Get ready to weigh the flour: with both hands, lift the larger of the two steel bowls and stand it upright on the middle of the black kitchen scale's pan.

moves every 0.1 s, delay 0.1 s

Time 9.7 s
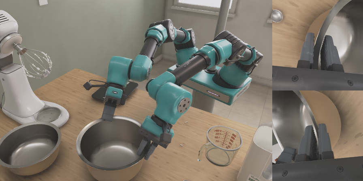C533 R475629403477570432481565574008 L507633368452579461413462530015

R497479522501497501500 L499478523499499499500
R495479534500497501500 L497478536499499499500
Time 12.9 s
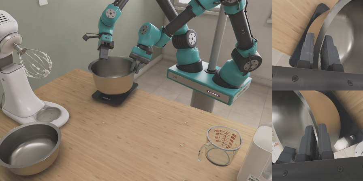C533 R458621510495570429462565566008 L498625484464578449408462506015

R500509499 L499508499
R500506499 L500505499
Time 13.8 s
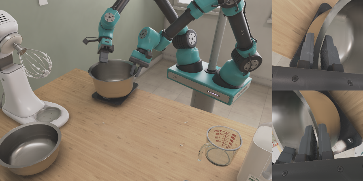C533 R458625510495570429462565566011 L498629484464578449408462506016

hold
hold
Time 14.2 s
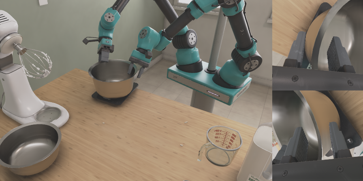C533 R458625510495570429461564566039 L498629484464579450408462507039

R499496504 L502496501
R498491507500500500525 L504490503500500500526
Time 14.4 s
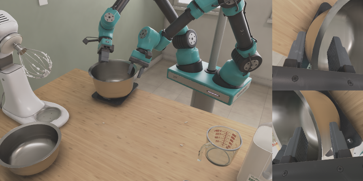C533 R458625510495570429461564566044 L498629484464579450408462507043

R497483513 L507481505
R496477518500500500523 L511473507500500500523
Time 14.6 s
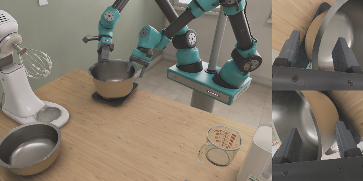C533 R458623512495570429461564566062 L499627484464579450408462507061

R496469522 L513464509
R495466523500500500516 L513461509499500500516
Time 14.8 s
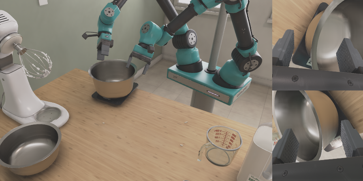C533 R457618515495570429461564566078 L501621486464579450408462507078

R496467520 L512463507
R497471516 L509468506
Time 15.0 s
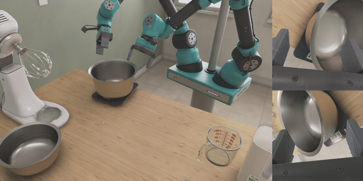C533 R456610521495570429461564566093 L504612488464578450408462507093

R497479510 L506476504
R498487506 L503485502
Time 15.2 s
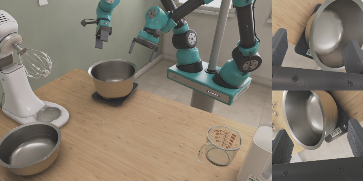C533 R455604524495570429461564566094 L506605489464578449408462507094

R499494503 L501494500
L501498501
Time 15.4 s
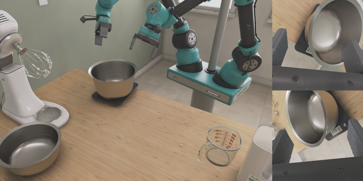C533 R455601526495570429461564566094 L507602489464578449408462507094

hold
L500500500
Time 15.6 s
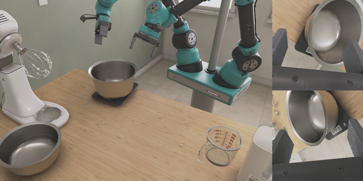C533 R455600526495570429461564566094 L507601490464578449408462507094

hold
hold
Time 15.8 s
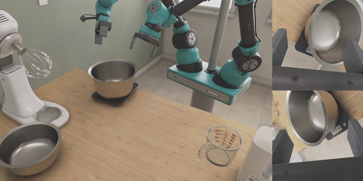C533 R455600526495570429461564566094 L507601490464578449408462507094

hold
hold
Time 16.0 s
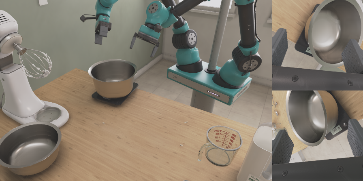C533 R455600526495570429461564566094 L507601490464578449408462507094

hold
hold
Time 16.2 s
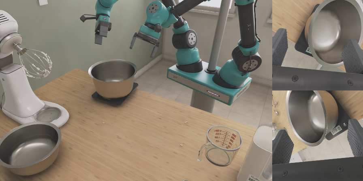C533 R455600526495570429461564566094 L507601490464578449408462507094

hold
hold
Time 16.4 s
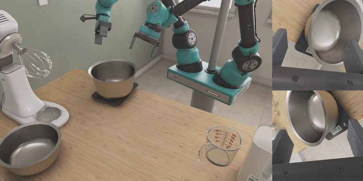C533 R455600526495570429461564566094 L507601490464578449408462507094

done
